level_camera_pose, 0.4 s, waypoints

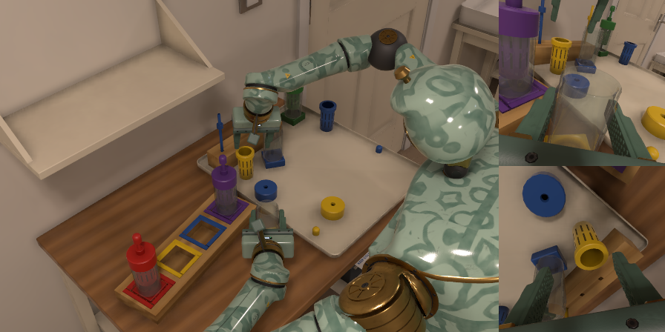R -25 876 1091, -13 95 27, -99 -10 -13, 67. L 8 933 890, 2 13 99, 100 0 -2, 54. Base. Camera 1017, -2 66 75, 100 4 0
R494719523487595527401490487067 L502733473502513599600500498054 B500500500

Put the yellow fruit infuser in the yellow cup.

R489723529485594531409499458067 L502733473502513599600500498044
